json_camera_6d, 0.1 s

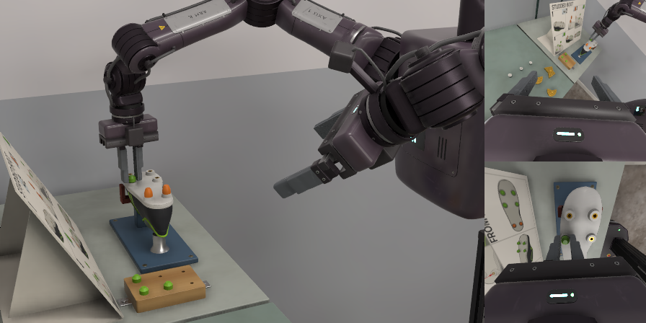R -230 28 1455, 1 94 34, 88 -17 44, 18. L 79 -6 862, -59 33 74, 47 -61 64, 110. Base. Camera 656, -1 -94 -33
{"right": {"position": [-0.230, 0.028, 1.455], "rotation": [-0.474, -0.293, 0.831, 0.881, -0.165, 0.444], "gripper": 0.018}, "left": {"position": [0.079, -0.006, 0.862], "rotation": [-0.657, -0.725, -0.207, 0.466, -0.606, 0.645], "gripper": 0.110}, "base": [0.000, 0.000, 0.000]}

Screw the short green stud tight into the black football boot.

{"right": {"position": [-0.230, 0.028, 1.455], "rotation": [-0.473, -0.293, 0.831, 0.881, -0.165, 0.443], "gripper": 0.000}, "left": {"position": [0.079, -0.006, 0.862], "rotation": [-0.656, -0.726, -0.207, 0.466, -0.605, 0.645], "gripper": 0.110}, "base": [0.000, 0.000, 0.000]}
